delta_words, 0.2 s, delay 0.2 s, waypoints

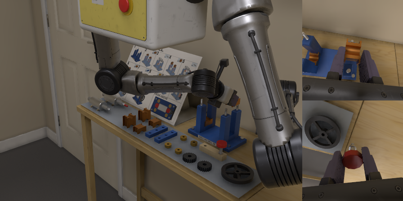R 348 529 872, 0 100 1, 95 0 -32, 34. L 276 481 1119, 63 54 56, 66 0 -75, 29. Base. Camera 668, 0 40 92, 100 -1 0

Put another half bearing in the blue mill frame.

R right 0 tipaway 0 close 34 L left 1 down 23 tipaway 0 close 29 B500500499
